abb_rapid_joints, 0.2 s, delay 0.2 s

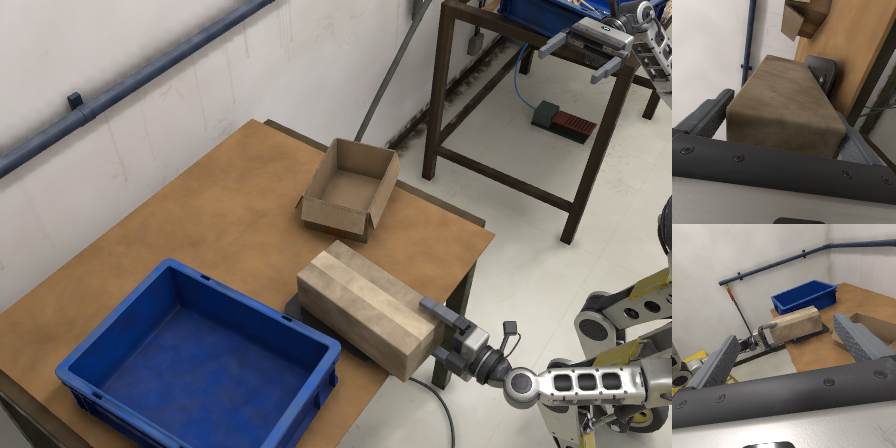R joints 17 33 4 128 -76 70 -31, 376 -110 386, 23 97 -10, 97 -23 -4, 110. L joints -25 1 31 99 119 -39 -18, 383 369 78, 100 -10 0, 0 0 -100, 110. Torso joints 396. Camera 82 1048 1130, 41 -55 -73, -81 -59 -1
T_ROB_R: MoveAbsJ [17.3,33.1,3.8,127.9,-75.7,69.9,-30.5], vmax, fine, tool0;
T_ROB_R: g_MoveTo 110.0;
T_ROB_L: MoveAbsJ [-24.8,1.4,31.4,99.3,118.8,-38.5,-18.4], vmax, fine, tool0;
T_ROB_L: g_MoveTo 110.0;
Set_torso [396.1];

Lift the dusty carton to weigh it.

T_ROB_L: MoveAbsJ [-22.6,2.2,30.2,98.3,117.5,-36.9,-17.4], vmax, fine, tool0;
